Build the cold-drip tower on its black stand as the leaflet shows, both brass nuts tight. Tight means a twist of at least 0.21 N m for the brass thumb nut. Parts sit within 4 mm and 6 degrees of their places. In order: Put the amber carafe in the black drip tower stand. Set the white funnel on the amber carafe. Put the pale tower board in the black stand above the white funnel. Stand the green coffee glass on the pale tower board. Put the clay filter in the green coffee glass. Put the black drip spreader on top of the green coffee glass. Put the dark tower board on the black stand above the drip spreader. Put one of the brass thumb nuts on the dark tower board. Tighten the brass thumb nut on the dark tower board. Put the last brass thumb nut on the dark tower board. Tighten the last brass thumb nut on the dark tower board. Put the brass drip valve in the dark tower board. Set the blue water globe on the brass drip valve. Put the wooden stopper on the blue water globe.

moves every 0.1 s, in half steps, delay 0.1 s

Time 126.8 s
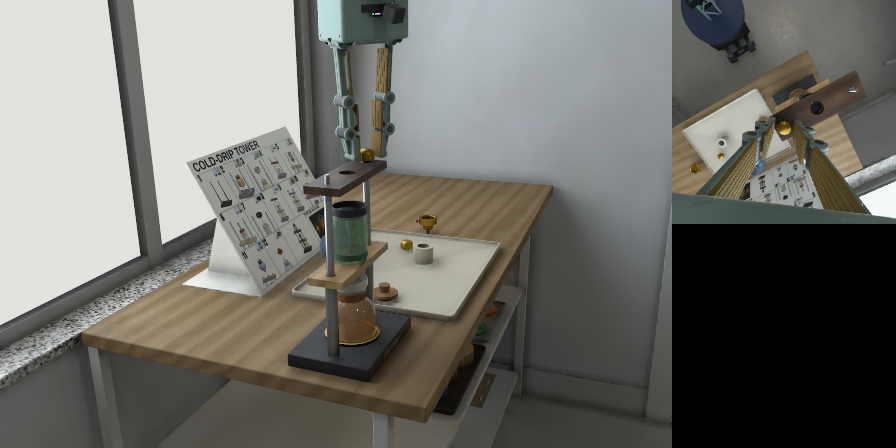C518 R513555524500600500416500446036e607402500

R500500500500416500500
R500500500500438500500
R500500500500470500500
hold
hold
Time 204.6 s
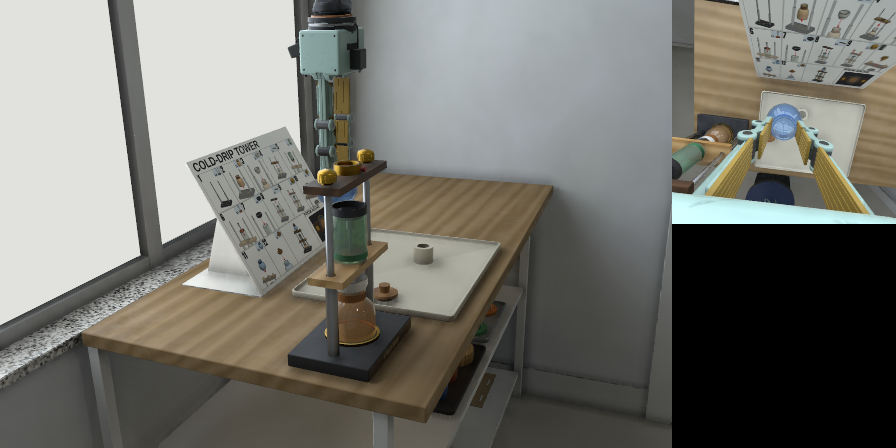C518 R500569572499600501542500591047e596431529

R499412427
R499412427
R500414425
R502418423
R502420421
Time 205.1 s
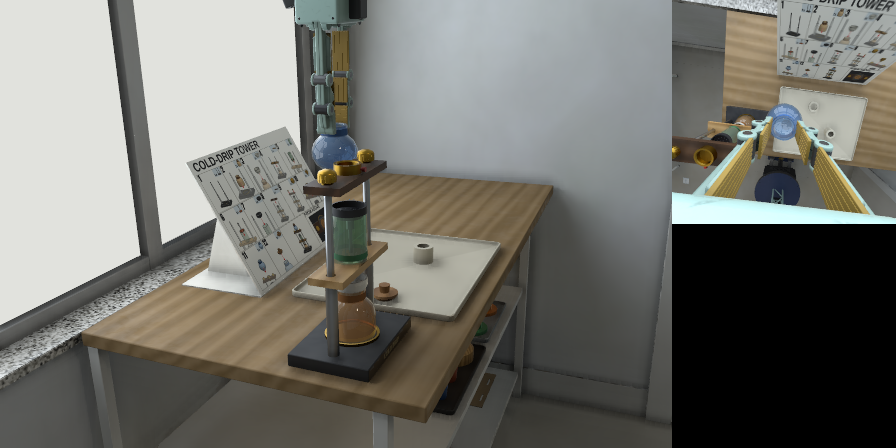C518 R500545551499600501542500591047e603412514

R503420418
R504428415
R508436410
R510450402
R514464397
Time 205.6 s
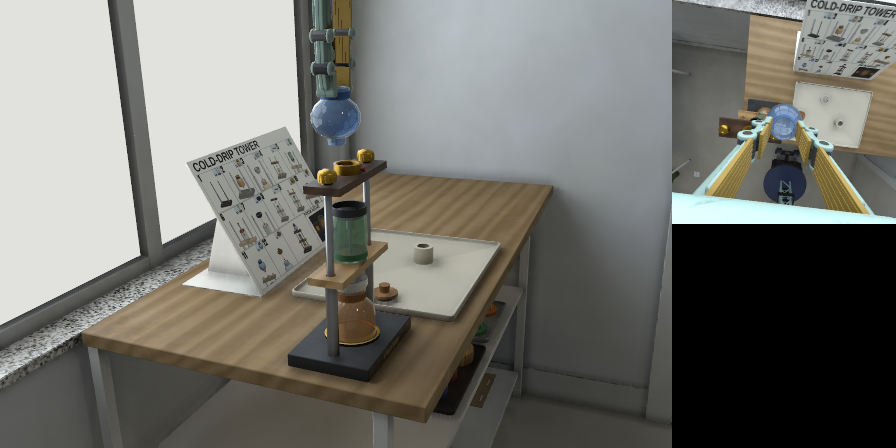C518 R502527528499600501542500591047e609400500

R517488398
R516504405
R511520430
R507524455
R504518481
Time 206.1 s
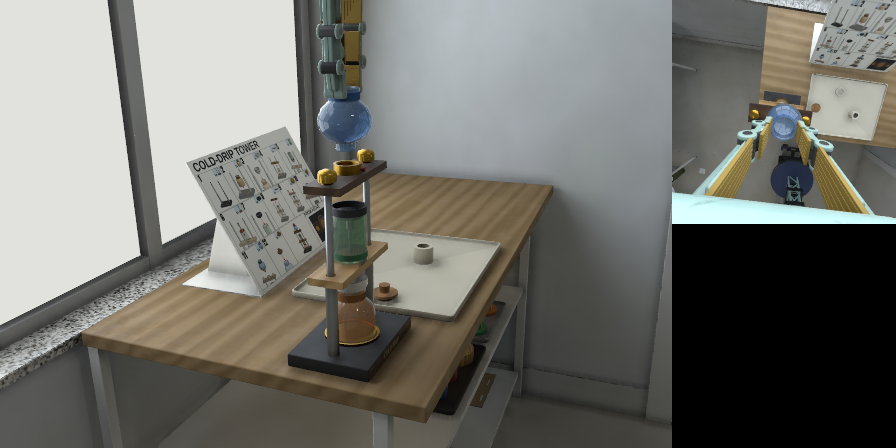C518 R505528508500600501542499591047e611395490

hold
hold
R498498501
hold
hold
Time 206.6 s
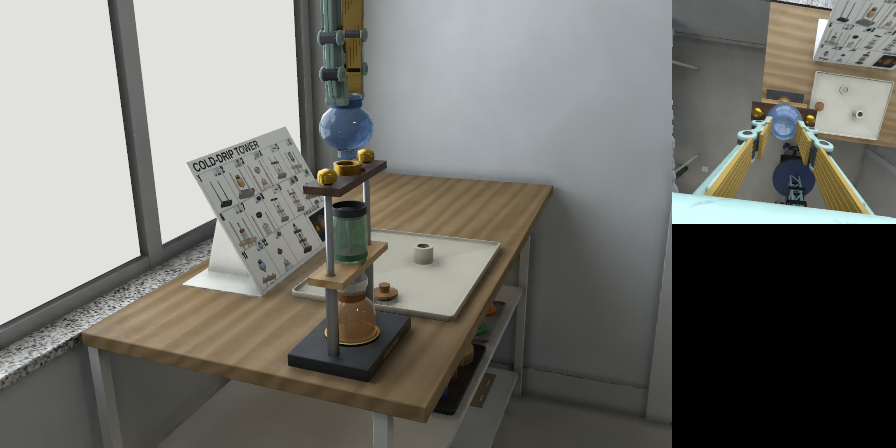C518 R505530507500600500542500591047e611396489

R500510500
R502520499
R500526500
R502522499
R500514500
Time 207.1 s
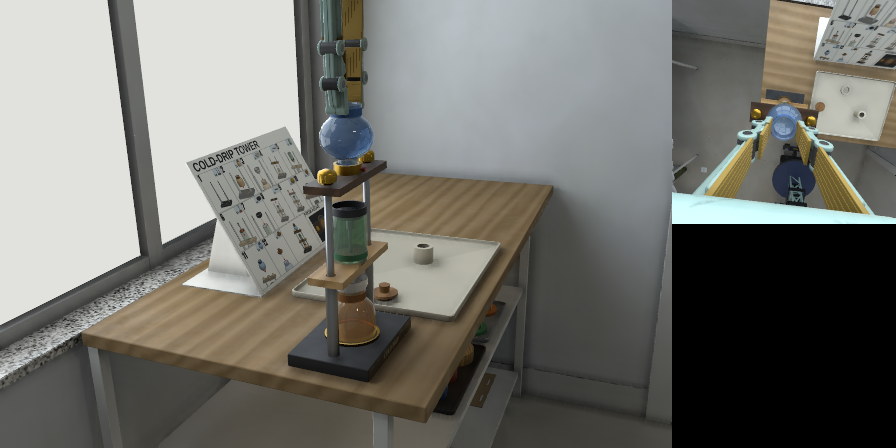C518 R505534507500600500542500591047e609397489

hold
hold
R500502500500500500515
R500502500500500500513
hold
hold
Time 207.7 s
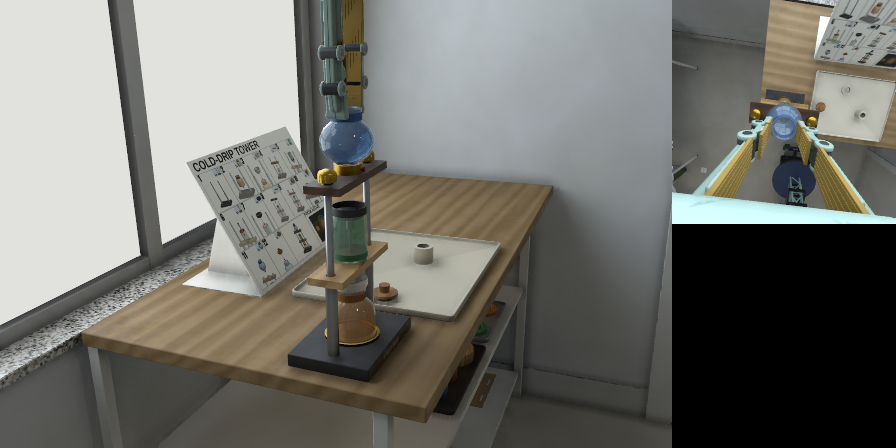C518 R505535507500600500542500591058e609397490

hold
hold
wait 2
R500478500
R501454502
R505430508
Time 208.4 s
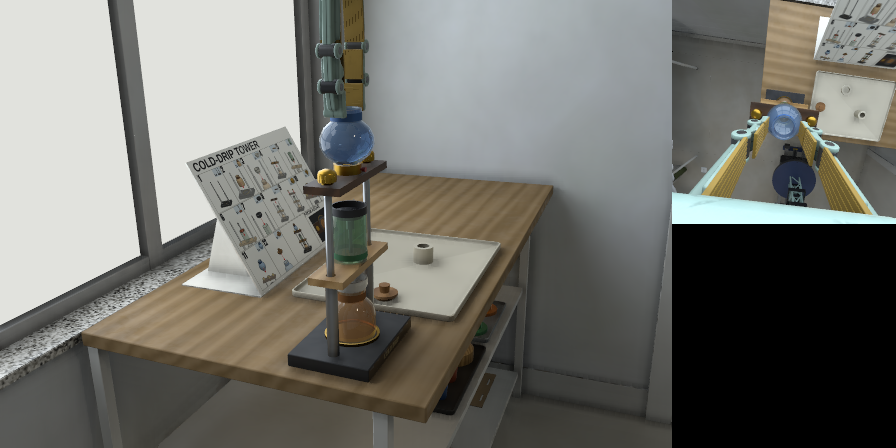C518 R505530507500600500542500591060e611396489

R508424521
R514442541
R520472558
R527512577
R532538589
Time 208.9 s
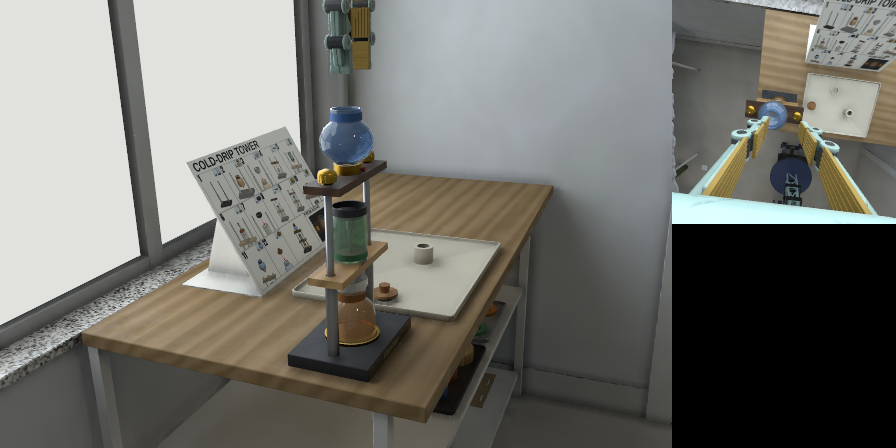C518 R509520519500600500542500591060e616391495

R534560592
R530572585
R529582576
R524590570
R520598558
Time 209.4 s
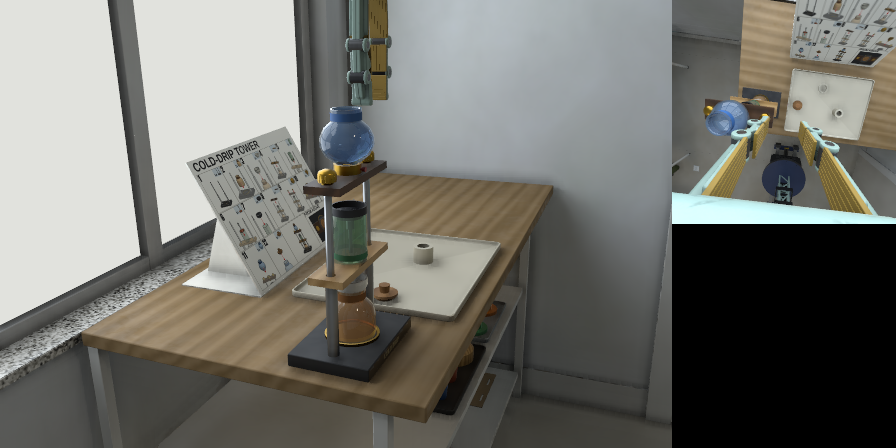C518 R517539540500600499542501591060e614397508

R516602549
R514608538
R513612532
R509614525
R506614517
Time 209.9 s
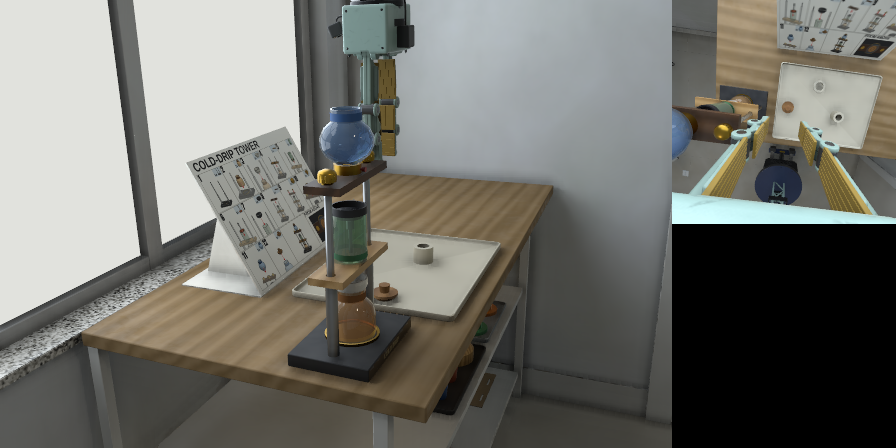C518 R521567550501600499542501591060e606409517

R503616512
R503616508
R503618505
R501616502
R500614500
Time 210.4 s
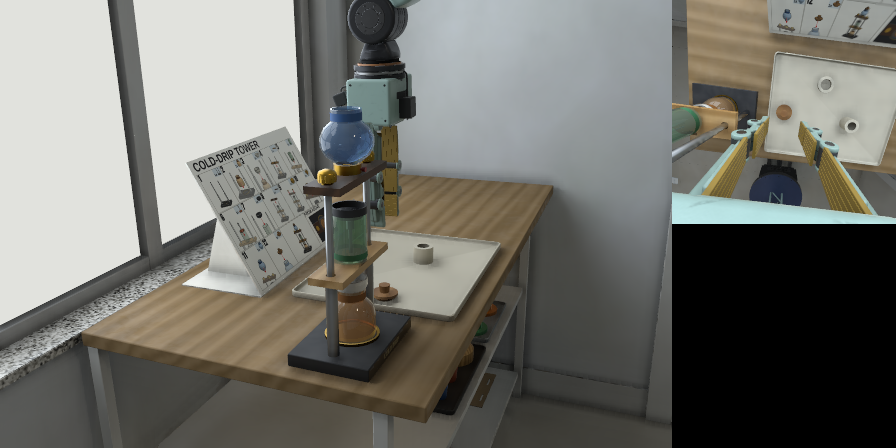C518 R522594552501600499542500591060e598423522

R499608498
R501588497
R499562498
R499530498
hold
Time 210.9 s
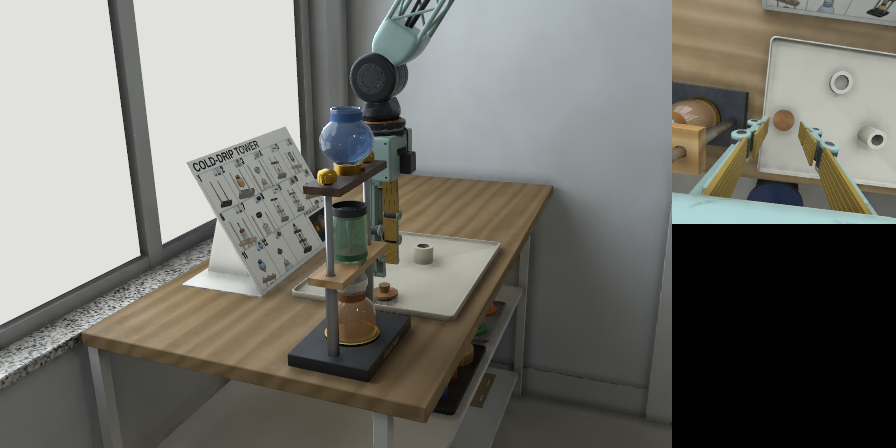C518 R522617552501600500542500591060e589440525

hold
hold
R500522500500500500480
R502540499
R502548499
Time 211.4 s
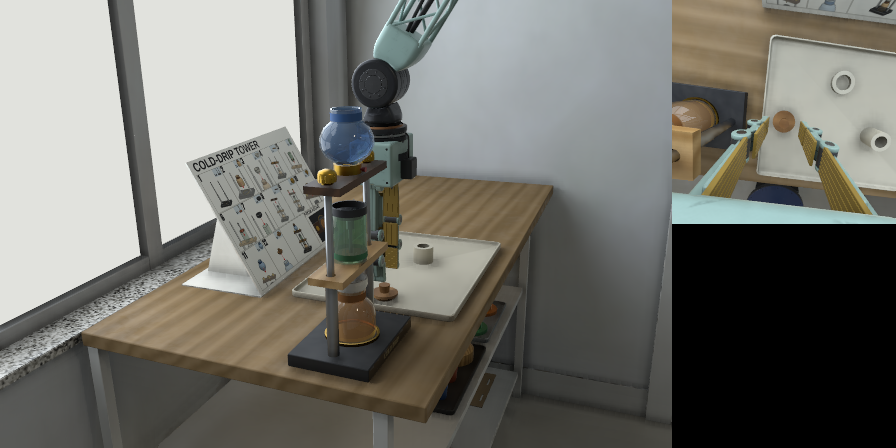C518 R522619552500600500542500591060e589440525

R500536500
R500520500501500502500
R498508501
hold
hold
